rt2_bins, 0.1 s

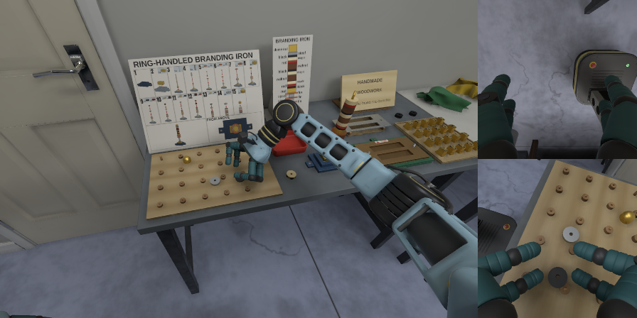R 535 -83 835, -11 69 -71, 95 29 13, 32, tips 19 -24 109, 19 24 109, -19 24 109, -19 -24 109. L 251 370 788, 0 0 -100, 0 -100 0, 112, tips 19 66 131, 19 -66 131, -19 -66 131, -19 66 131. Base. Head -12 45. Camera 132 -16 1302, 69 -15 -71, -21 -98 0

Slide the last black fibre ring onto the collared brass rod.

0 129 127 123 129 126 128 182 128 128 128 128 128 128 128 128 128 128 128 128 128 128 128 128 128 128 0 128 128 128 128 128 128 128 128 128 128 128 128 128 128 128 128 128
